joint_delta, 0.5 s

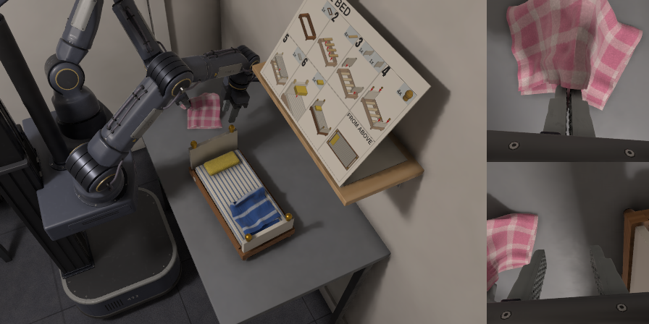R joints -22 55 -7 67 -8 79 22, 522 -57 882, -26 0 -97, -1 -100 0, 45. L joints 4 39 32 125 -85 44 92, 419 90 831, 34 0 -94, 1 -100 0, 3. Torso joints 460. Base. Camera 138 -1022 2019, 25 54 -81, 91 -40 1

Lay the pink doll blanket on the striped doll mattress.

R484529508459513536520504 L501500499500499499500501 B500500500
